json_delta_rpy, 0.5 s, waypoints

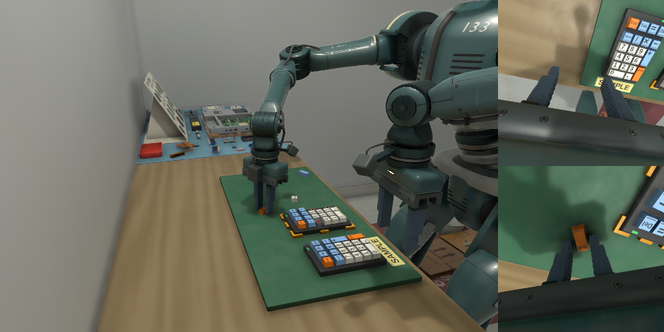R 506 -95 32, 5 3 -100, -53 85 0, 25. L 372 235 135, 0 0 -100, -1 -100 0, 60. Base. Camera 709 652 447, -20 -91 -37, -97 23 -3

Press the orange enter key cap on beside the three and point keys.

{"right": {"position": {"x": 0.0, "y": 0.2, "z": -3.1}, "rotation": {"roll": 0.0, "pitch": 0.0, "yaw": 0.5}, "grip": 0.10}, "base": {"forward": 0.1, "left": 0.0, "turn_left": 0.0}}
